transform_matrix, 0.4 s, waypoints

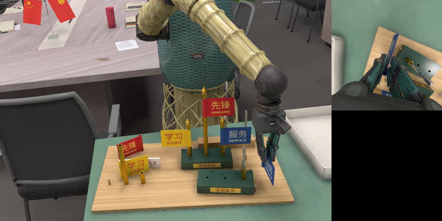R 864 190 122, 0 0 -100, 12 -99 0, 13. Base. Camera 1744 -5 765, -87 -9 -48, -6 99 -8
matrix: 0.992 0.123 0.002 0.864 0.123 -0.992 0.002 0.190 0.002 -0.002 -1.000 0.122; gripper: 0.013
base: 0.000 0.000 0.000

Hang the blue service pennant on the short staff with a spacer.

matrix: 0.809 0.587 0.000 0.864 0.587 -0.809 -0.001 0.188 -0.001 0.001 -1.000 0.215; gripper: 0.000
